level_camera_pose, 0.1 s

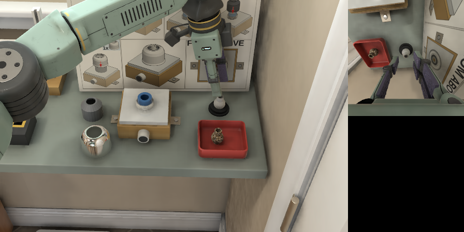R 99 609 690, 22 97 -3, 12 0 99, 36. Camera 691, 1 72 69, 100 -1 0
R525652423522597497512500599036

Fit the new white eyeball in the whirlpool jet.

R526657422
